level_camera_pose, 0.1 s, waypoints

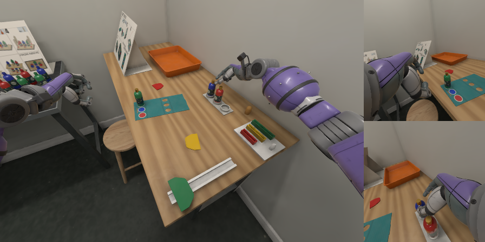R 173 361 593, -67 72 20, 28 0 96, 20, tips 15 22 125, 15 71 126, 6 44 74, -10 40 66. L -314 294 391, 38 80 47, 23 42 -88, 15, tips 17 -26 106, 17 -68 108, 6 -44 75, -10 -41 66. Base. Head -11 48. Camera 1267, 0 74 67, 100 0 0
R543590398433572520528500596020t500500500i500500500m500500500r500500500 L421574348538580547523542412015t500500500i500500500m500500500r500500500 B500500500 E500500

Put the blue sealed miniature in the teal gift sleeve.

R540593399434572520529500596010t500506500i500491500 L422573348538580547523542412015 E502499
